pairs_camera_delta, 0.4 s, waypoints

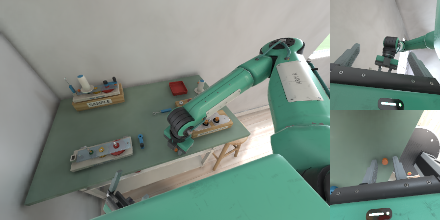R 50 173 556, -1 66 75, 73 52 -45, 34. L -107 237 390, 36 -93 -12, 80 37 -47, 110. Base. Head -17 48. Camera 546, 0 -67 -74

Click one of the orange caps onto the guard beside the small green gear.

R: position x=+0 y=+0 z=+1 rotation rx=-0.1 ry=-0.3 rz=-0.4 grip=-34 | L: position x=+0 y=+0 z=+0 | base forward=+0 left=+0 turn_left=+0.0 | head pan=+0.1 tilt=+0.0
